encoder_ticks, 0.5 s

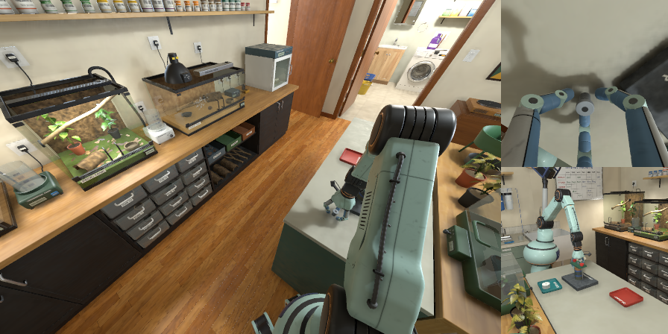R joints 51 41 108 14 27 68, 279 -375 19, 0 1 -100, -66 -75 -1, 38, tips 0 -27 146, 23 13 146, -23 14 146. Torso joints 283. Base. Camera 47 177 738, 66 -29 -69, -41 -91 0
2627,2517,3273,2203,2359,2827,38,0,-27,146,23,13,146,-23,14,146,283,0,0,2048

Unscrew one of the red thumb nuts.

2639,2437,3270,2175,2441,2865,34,0,-25,146,20,12,145,-20,12,145,283,0,0,2048
